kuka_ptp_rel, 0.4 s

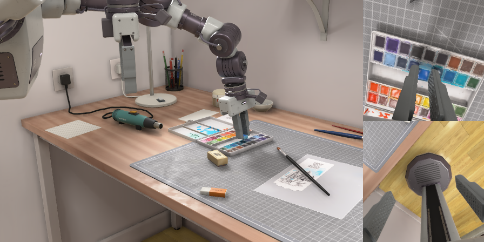R joints 124 9 -93 136 -67 24 -139, 309 -17 295, 0 0 -100, 0 -100 0, 104. L joints 86 25 -123 54 -50 13 66, 654 277 26, 15 -5 -99, -87 -48 -11, 17. Torso joints 715. Camera 258 -948 511, 16 93 -32, 98 -18 -3

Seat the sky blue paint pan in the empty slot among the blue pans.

R: PTP_REL {A1 -0.02, A2 0.01, A3 -0.03, A4 -0.06, A5 -0.01, A6 0.00, A7 -0.08}
L: PTP_REL {A1 -0.47, A2 -0.21, A3 -0.04, A4 -0.60, A5 0.29, A6 0.08, A7 -0.19}
L: GRIP(12.6)
